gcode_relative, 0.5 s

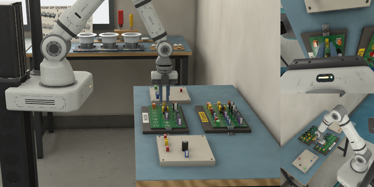R 511 64 59, 0 0 -100, 99 15 0, 17. Base. Camera 670 -1866 680, -13 95 -29, 99 13 -1

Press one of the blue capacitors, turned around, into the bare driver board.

G91 G1 X-18.5 Y57.5 Z22.0 A0.0 B-0.1 C-0.1 S25.7
